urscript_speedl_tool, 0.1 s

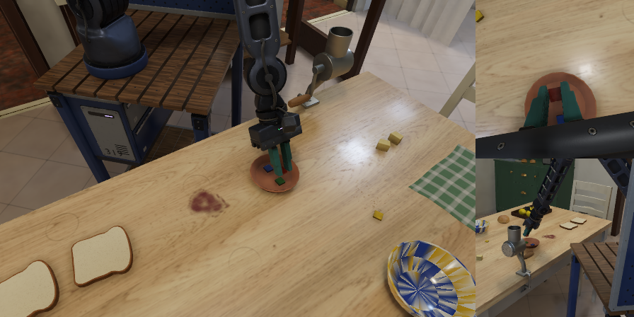R 116 538 453, 25 89 -39, -84 0 -54, 19. Camera 604, 1 75 67, 100 -2 0

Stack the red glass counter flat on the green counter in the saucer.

speedl(in_tool([0.000, 0.000, 0.000, 0.00, 0.00, 0.00]), a=5)
rq_move(230)
